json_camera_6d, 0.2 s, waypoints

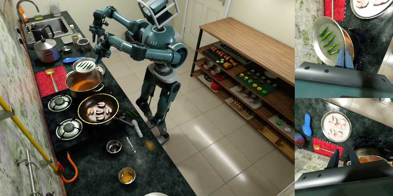R -399 -437 1501, -26 72 64, 85 48 -20, 30. L -364 -256 1395, -53 70 48, 78 18 60, 4. Base. Camera 1992, 0 -69 -72
{"right": {"position": [-0.399, -0.437, 1.501], "rotation": [0.450, -0.496, 0.743, 0.854, 0.482, -0.196], "gripper": 0.030}, "left": {"position": [-0.364, -0.256, 1.395], "rotation": [-0.339, -0.688, 0.642, 0.779, 0.178, 0.602], "gripper": 0.004}, "base": [0.000, 0.000, 0.000]}

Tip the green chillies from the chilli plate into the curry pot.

{"right": {"position": [-0.400, -0.436, 1.501], "rotation": [0.450, -0.496, 0.742, 0.854, 0.482, -0.195], "gripper": 0.030}, "left": {"position": [-0.367, -0.237, 1.406], "rotation": [-0.348, -0.782, 0.517, 0.786, 0.057, 0.616], "gripper": 0.000}, "base": [0.000, -0.001, 0.000]}
